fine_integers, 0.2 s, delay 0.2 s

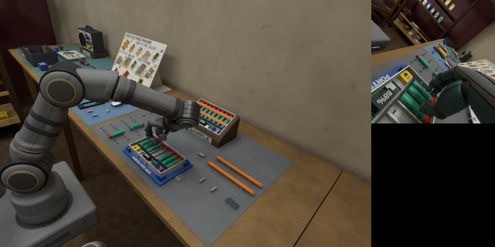R 418 -62 54, -3 22 -97, -2 97 22, 22, tips 13 22 105, 20 56 105, 6 57 105. Base. Camera 51 -585 508, 60 61 -52, 73 -68 6
41820,-6221,5374,419,-30989,-3506,2163,1253,2223,10468,2026,5624,10526,565,5669,10550,0,0,0

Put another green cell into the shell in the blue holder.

44381,4141,6457,201,-31299,-1427,2191,1283,2281,10474,2025,5560,10530,562,5677,10547,1,10,-1
